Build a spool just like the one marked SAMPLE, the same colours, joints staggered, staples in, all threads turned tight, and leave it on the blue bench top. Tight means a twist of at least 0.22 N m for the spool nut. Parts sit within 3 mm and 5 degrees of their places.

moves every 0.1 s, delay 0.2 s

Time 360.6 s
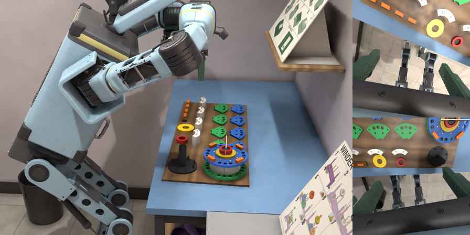C525 R517635634500600500511500401110e502594560 L494652696500600500510500400110e488613771

hold
B499499496
B496496485
B491491471
B486487457
B483484445
B480482436
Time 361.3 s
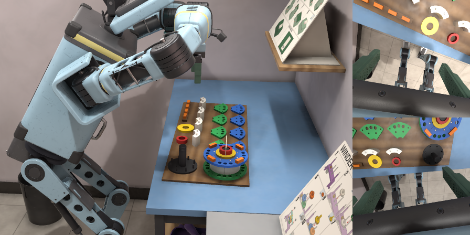C525 R512635623500600499503499400110e490594549 L494652686500600500502500400110e494613761

B478480432
B477480429
B478480428
B479481432
B481482438
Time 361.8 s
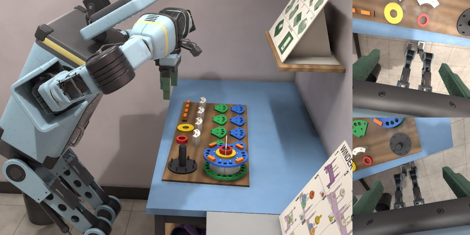C525 R487635587500600500477500403110e448594522 L487652652500600500476500403110e506613726

B483485447
B487488459
B492492472
B496496486
hold
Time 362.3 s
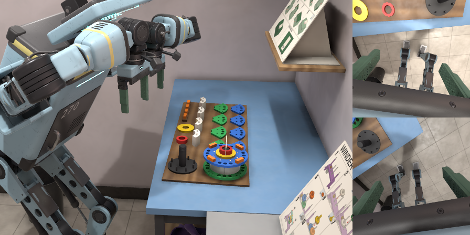C525 R465635566500600500460500408110e415594509 L476652630500600500458500409110e510613699

hold
hold
hold
R496500491 L503502497500500500460
R492500482 L508507492500500500460
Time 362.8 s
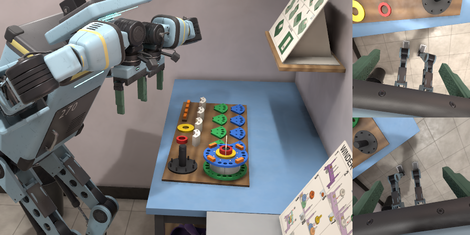C525 R465635566500600500459500409110e415594509 L477652630500600500458500409110e510613698

R490500478 L517519481500499500460
R491500480 L528532470500498500460
R495501488 L538542462501498500461
R499500496 L543546458
L540546460500499499500e502523472
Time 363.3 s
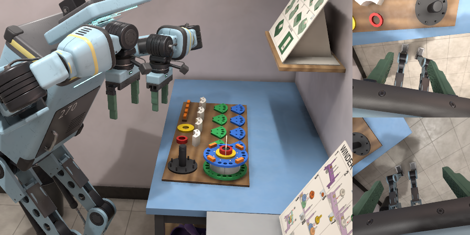C525 R461635557500600500459500409110e407597504 L488665617499600500460500408049e512622690

Re499497501 L533542466499498499500e500518474
R499500500 L522531477
L512518488
L505509496
hold
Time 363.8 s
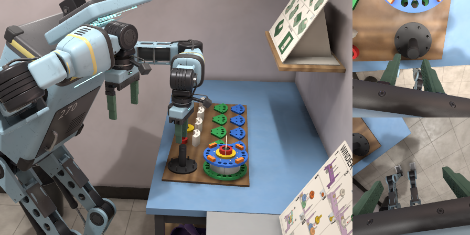C525 R461635556500600500459500409110e407597504 L503683602499600500462500408039e512631679

hold
hold
L500505499
L499510499
L499513499
L500514499
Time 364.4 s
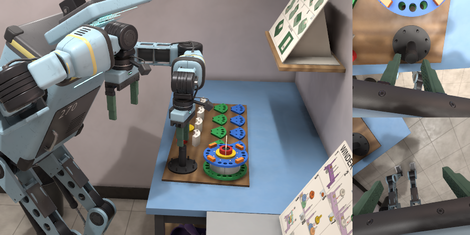C525 R461635557500600500459500409110e407597504 L503686601500600500462500408039e512633679

L500513500
L500510500
L500506500
L500503500501500500479
hold
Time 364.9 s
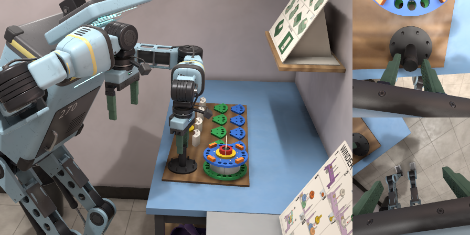C525 R461635557500600500459500409110e407597504 L503692601500600500462500408039e512636678

L500500500500500500500
hold
L500499500
L500494501
L501487503
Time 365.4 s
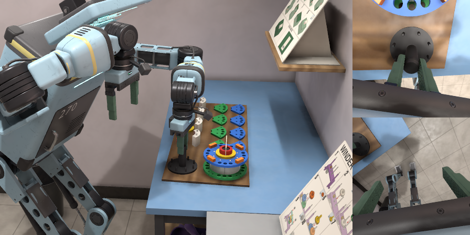C525 R461635557500600500459500409110e407597504 L503692601500600500462500408025e512636678

L503474512
L505465525e502480526
L508469543e501483544
L510482558e497490557
L512492565
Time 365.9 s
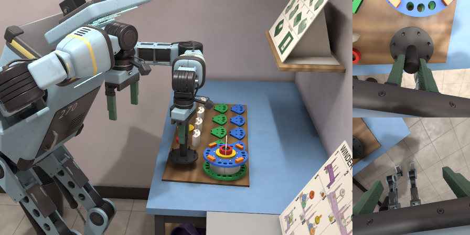C525 R461635556500600500459500409110e407597504 L505680609500600500462500408025e512629690

L513497567
R500501500 L513501569
L513500569
L512500568
L512499567
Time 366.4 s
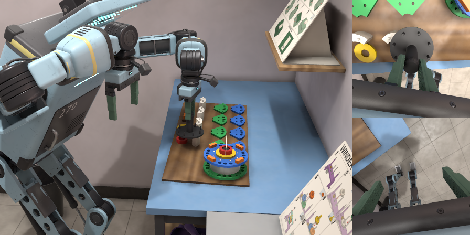C525 R461635557500600500459500409110e407596504 L512677645500600500462500408025e503630726

L513499568
L513500568
L513500568
L513499568
L512500567501500501500
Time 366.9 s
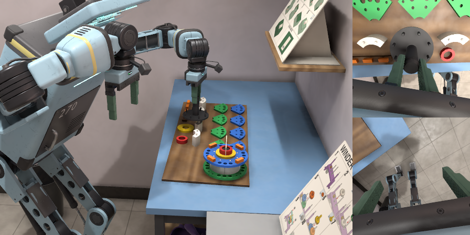C525 R461635557500600500459500409110e407596504 L520677682501600500462500408025e481631753

L512500567
L512500567e468501519
L512500568e472502515
L512499568500500500500e478502511
L513499568e484500507
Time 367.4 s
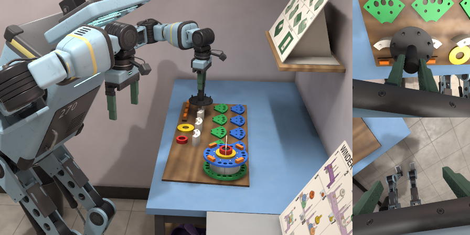C525 R461635557500600500459500409110e407597504 L527677719500600500462500408025e463631764

L513504567e490500504
L512511566e495502503
L511523560
L510532550
L507528533
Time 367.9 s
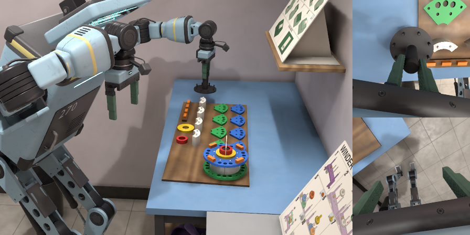C525 R461635557500600500459500409110e407597504 L534680755500600499462499408025e458631766

L504517515
L502508504
hold
hold
L501500500
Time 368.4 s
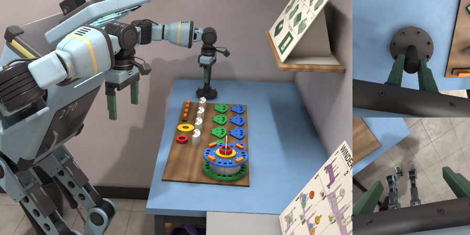C525 R461635557500600500459500409110e407597504 L537691768500600500462500408025e459631766

hold
hold
L501503498501500500500
L502506497
L502507498
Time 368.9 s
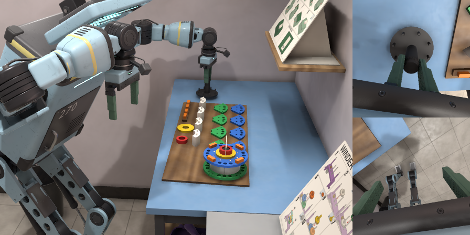C525 R461635557500600500459500409110e407597504 L537692768500600501462501408025e459631766

L501506499
L501504499501500500500
hold
L500500500
hold
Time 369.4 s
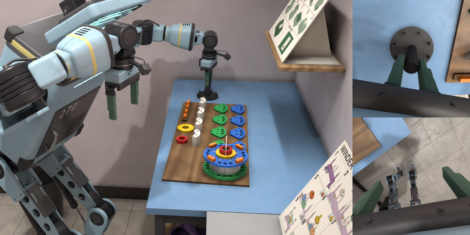C525 R461635557500600500459500409110e407597504 L538694767500600502462502408025e460631765

hold
hold
L500500500
L500501500
L500502500
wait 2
L500501500500500500513
L500499500500500500540
L500494500500500501540
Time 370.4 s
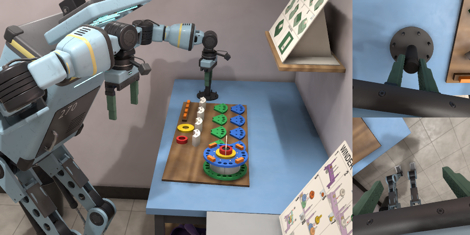C525 R461635557500600500459500409110e407597504 L538694767501600501462501408025e460631765

L500488500500500501540
L500482499500500500529
L501480497500501500500
L504487487500505500500
L508496474500510500500
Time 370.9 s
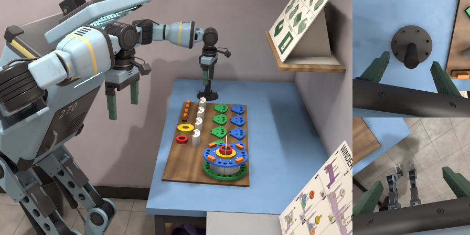C525 R461635557500600500459500409110e407597504 L538688767500600501462501408084e460631765

L514500457500516500500
L518502444499521501500
L520508438499523501500
L519517440499522500500
L515529452499518500500
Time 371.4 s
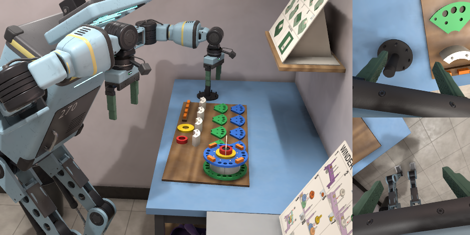C525 R461635557500600500459500409110e407597504 L543686749500600501441501419084e467631762

L510536468500512500500
L505530484500506500500
L501518494
L500508499
hold
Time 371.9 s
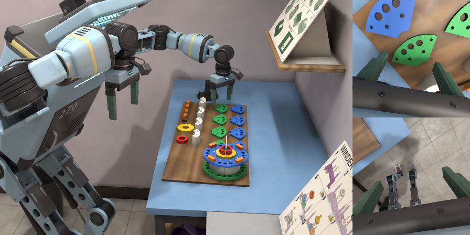C525 R461635557500600500459500409110e407597504 L550702726500600500421500439084e479635755

hold
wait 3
L500499501
hold
hold
hold
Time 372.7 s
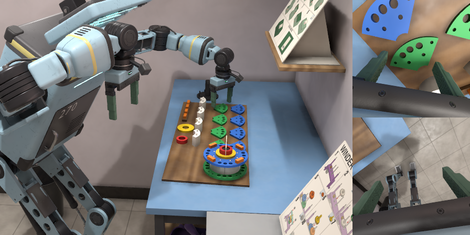C525 R461635557500600500459500409110e407597504 L550702727500600500421500439084e479635755

L501504498
L501508497
L501510498e504498498
L501508499
L501504499
L499503500500500500480
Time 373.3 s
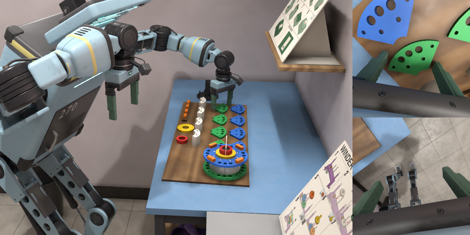C525 R461635557500600500459500409110e407597504 L550706726500600500421500439084e480635754

L500501500
hold
hold
L500499500
L500494500
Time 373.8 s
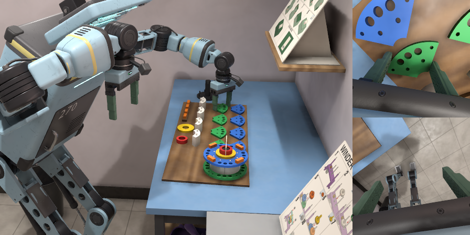C525 R461635557500600500459500409110e407597504 L550707726500600500421500439070e480635754

L500487503
L500474513500501500500
L500463525500502500500
L501459541500503500500
L501464555500503501500
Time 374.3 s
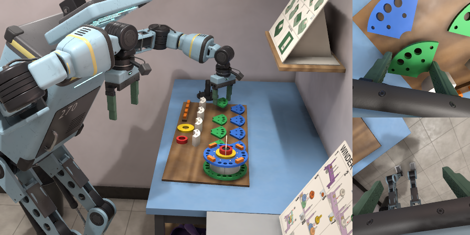C525 R461635557500600500459500409110e407597504 L550696731500600500420500440070e477633756

L501477561500504501500
L500491559500504500500
L500498547500503500500
L500501533501502500500
L501508517
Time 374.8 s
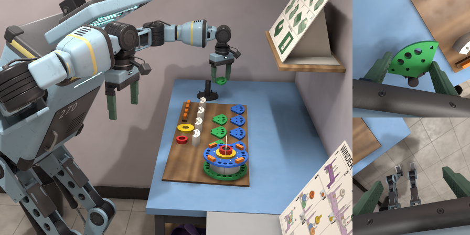C525 R461635557500600500459500409110e407597504 L551685761500600499416499446070e474632758

L501516506
L500527501
L500535500
L500529500
L500518500
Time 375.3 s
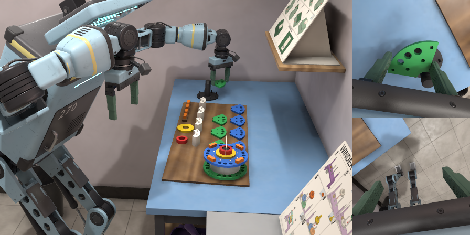C525 R461635557500600500459500409110e407597504 L551696765500600500416500446070e475633758

L500508500
hold
hold
L497501502500496500500
L495503504500493500500
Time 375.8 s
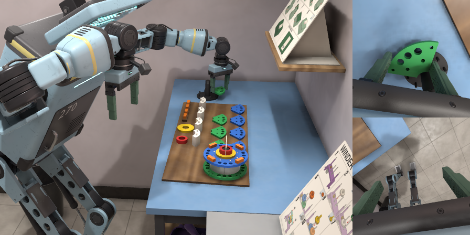C525 R461635557500600500459500409110e407597504 L551701765500600500416500446070e475634757

L496504504500494499500
L497505502500496500500
L499506501500497500500
L500506500
L500506500
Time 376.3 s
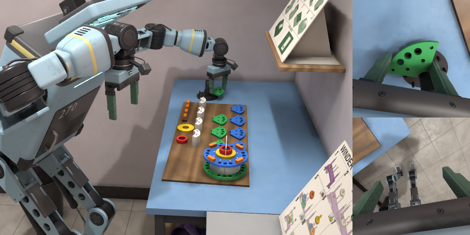C525 R461635557500600500459500409110e407597504 L550704767500600500421500438070e474634758

L500508500
L500510500
L500511501
L499511501
L499510502
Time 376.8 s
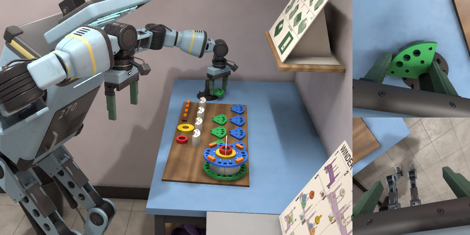C525 R461635556500600500459500409110e407597504 L550705766501600500421500438069e474634758

hold
L499507502
hold
hold
L499503502
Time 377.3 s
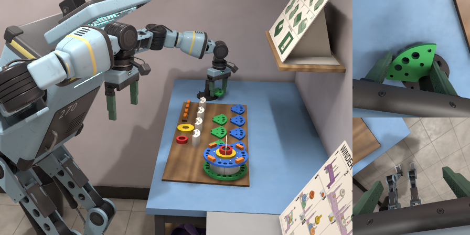C525 R461635556500600500459500409110e407597504 L550706766501600500421500438068e474635758

L499499502
L500495501
L501490499
L500490498
L500492499
hold
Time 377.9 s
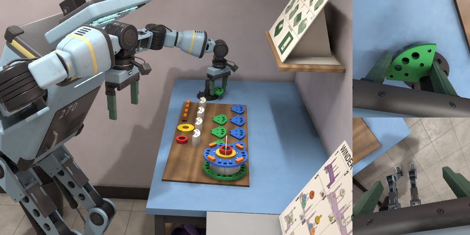C525 R461635557500600500459500409110e407597504 L550704766500600500421500438067e474634758

hold
hold
L500494500
L500487500
L500475499
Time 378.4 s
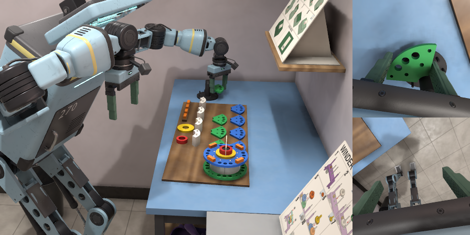C525 R461635557500600500459500409110e407597504 L550702766500600500421500438067e474634758

L500467499500502500500
L501474498500505501500
L503486497500508501500
L504501497500508500500
L502513498500506500500
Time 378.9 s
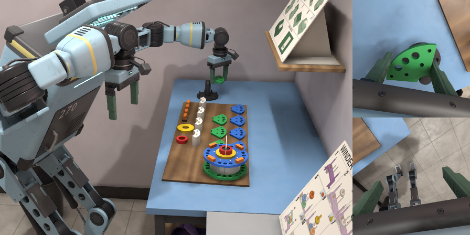C525 R461635557500600500459500409110e407597504 L550689766500600500418500443067e473632759

L501527499
L500535500
L500529500
L500518500
L498509501
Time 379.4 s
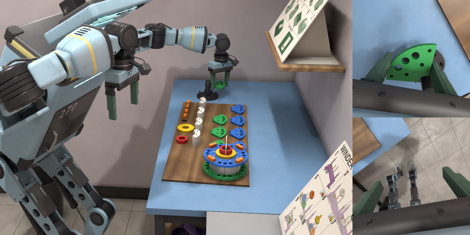C525 R461635557500600500459500409110e407597504 L551701765500600500414500449067e475634757

L496505501
L497504501
L498505500
L498505500
L499505500
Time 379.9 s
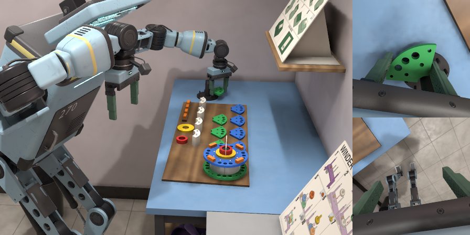C525 R461635557500600500459500409110e407597504 L550705765500600500414500448067e474635758

L500505500
L500504499
L500502500
L500501500
hold
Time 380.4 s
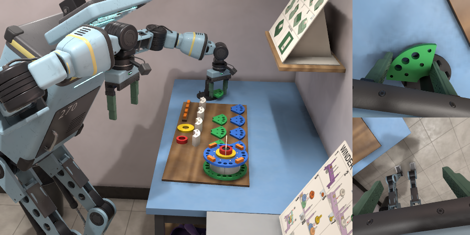C525 R461635557500600500459500409110e407597504 L550708765500600500414500448067e474635758

hold
hold
L500500500500501500510
L501500501500501500504
hold
hold
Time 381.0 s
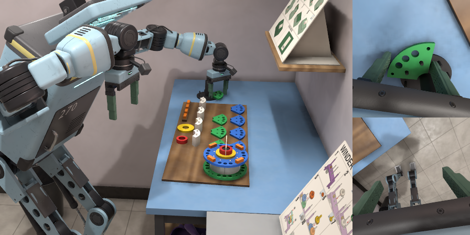C525 R461635557500600500459500409110e407597504 L550708765500600500414500449074e475635758

hold
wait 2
L500494500
L500486500
L500474500
L500463499
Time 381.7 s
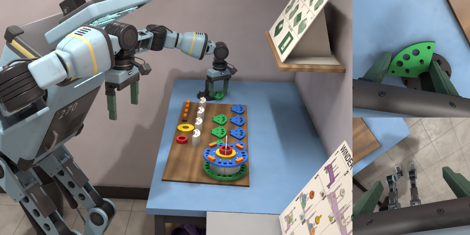C525 R461635557500600500459500409110e407597504 L550705765500600500414500449071e474635758

L500461498500499500500
L500465497
L499478488
L499491475500499500512
L498498458
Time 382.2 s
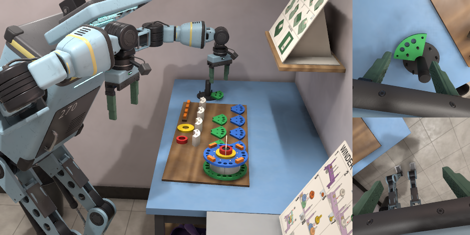C525 R461635557500600500459500409110e407597504 L550687763500600500414500448071e472632759

L497500444500498500500
L496500437
L495500434499498500500
L496501433499498500500
L496501433500498501500
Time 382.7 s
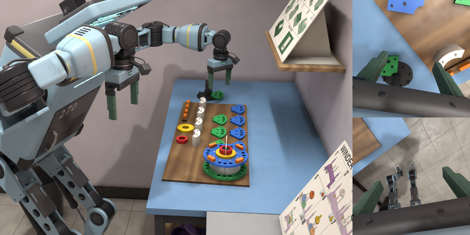C525 R461635557500600500459500409110e407597504 L547687733501600500416501446083e473632759

L496501433500498501500e524503483
L496500434499498500500e525501480
L496499434499498500500e526503477
L495502433500497500500e529504472
L495509435
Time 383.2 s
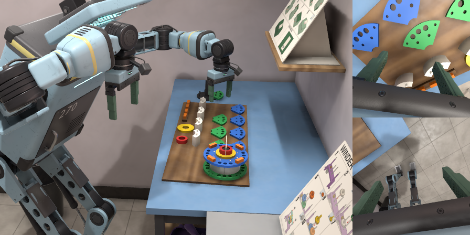C525 R461635557500600500459500409110e407596504 L544686697500600500418500442083e486634748

L496515440500498500500
L497528453
L498536467499499500500
L498530484
L499518495
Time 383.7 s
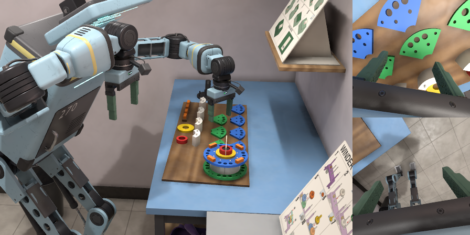C525 R461635556500600500459500409110e407597504 L542698668500600501420500439083e499640733

L500508500
hold
hold
hold
L500503498
L501507497
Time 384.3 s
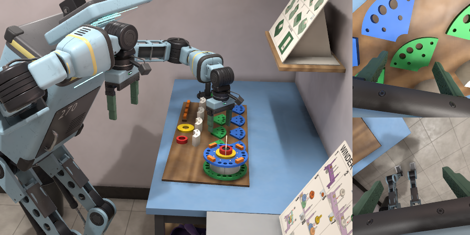C525 R461635557500600500459500409110e407597504 L542703667500600500421500439083e499642732

L501509498
L500507499
L500505500
L500503500500500500480
hold
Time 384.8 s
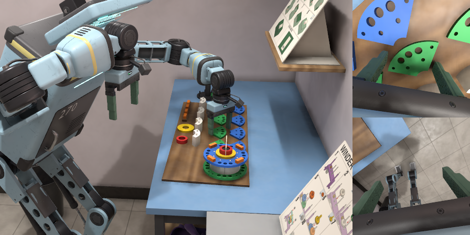C525 R461635557500600500459500409110e407597504 L542706666500600500421500439083e499644731

hold
hold
L500499500
L500494500
L500487501
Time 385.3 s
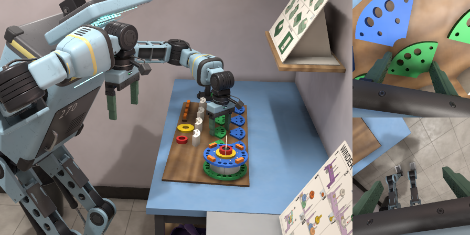C525 R461635557500600500459500409110e407597504 L542707666500600500421500439069e499644731

L500475504500502500500
L499466511500506500500e495484511
L498470527500515500500
L496482544500524500500
L495492558500531501500
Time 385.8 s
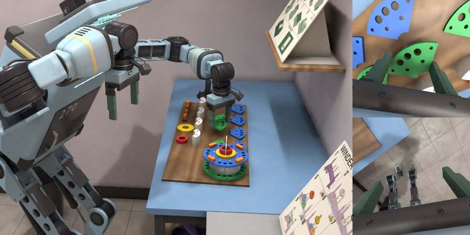C525 R461635556500600500459500409110e407597504 L542695670501600500416500445069e497638736

L495497566500536501500
L494499569500538500500
L494500569500538500500
L494500568500538500500
L494500567500537500500
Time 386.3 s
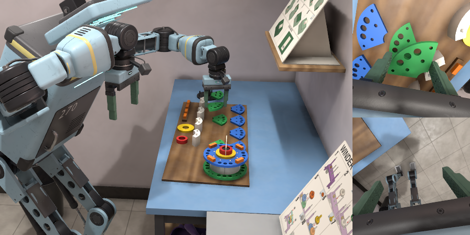C525 R461635557500600500459500409110e407597504 L539692703501600499400501505069e478634756

L494501567500537500500
L495502565500536500500
L495511560500534500500
L495522553500530500500
L497522537501521500500e493502504
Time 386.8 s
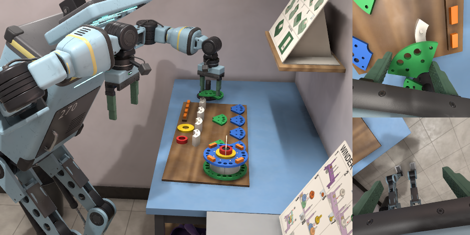C525 R461635557500600500459500409110e407597504 L537693740501600498426502568069e462630765

L498517520501512499500
L500509507
L499503502500501500500
L500500500
L500500500
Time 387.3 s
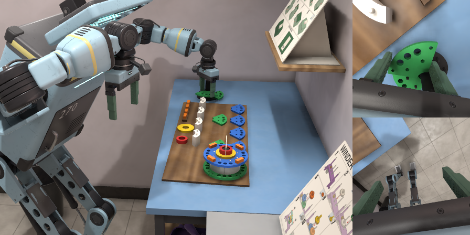C525 R461635557500600500459500409110e407597504 L536702754501600499447502585069e460630765

hold
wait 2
L500500499
hold
hold
L501501502500499500500
